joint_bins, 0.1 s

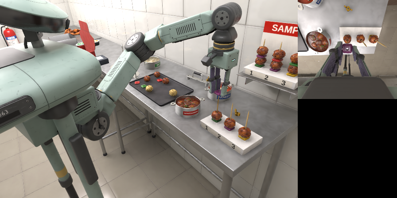R joints -8 119 71 87 61 108 110, 574 -329 170, 0 0 -100, -32 -95 0, 27. Torso joints 589. Base. Camera -48 -569 536, 62 59 -52, 64 -76 -10

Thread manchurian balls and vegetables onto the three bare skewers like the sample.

127 127 129 131 129 127 127 52 128 128 128 128
